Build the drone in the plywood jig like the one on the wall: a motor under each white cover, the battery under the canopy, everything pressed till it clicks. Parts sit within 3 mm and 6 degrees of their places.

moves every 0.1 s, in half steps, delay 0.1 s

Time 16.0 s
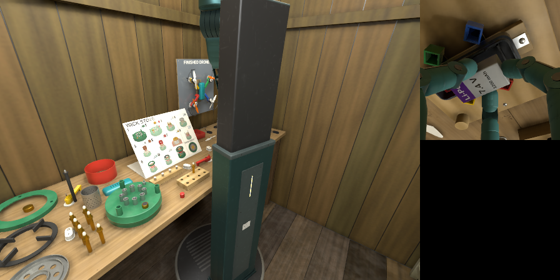C523 R560622562498600499484499401029t500476651i519511652m480512652e527547489

R500504500504500499500i483489491m519483488
R500514500516498498500i484489491m519483488
R499520498519498498500i484489491m519483488
R499518498i484489491m519483488
R500512500i484489491m519483488
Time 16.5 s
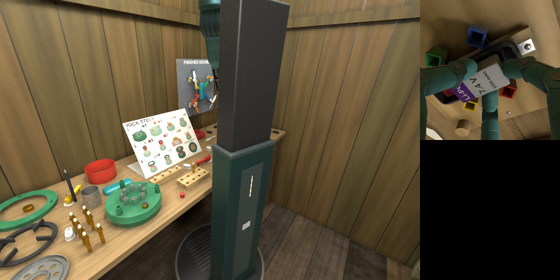C523 R560626562499600509485508401029t500476651i519511652m480512652e526549486

R501506502t499518492i484489491m519483488
R500504497t499518492i484489491m518483488
R501504492t499518492i484489491m518483488
R500504490497500500500t499518492m518483488
R498504494491500502500i484489492m518483489
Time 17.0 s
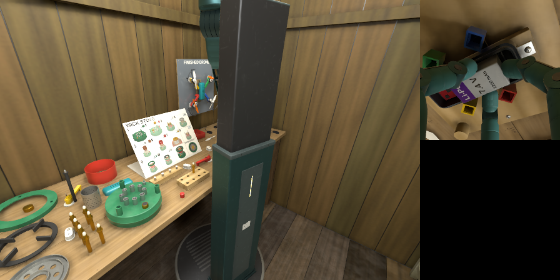C523 R560626562500600508485508402029t500476652i519511652m480511651e526549486

R497506500487500503500t499517492i484489492m518483489
R500506503486500501500t499517492i484489492m518483489
R500506503488500502500t499518492i484489492m518483489
R500504503i484489492m518483489
Rt499517493i484489492m518483489
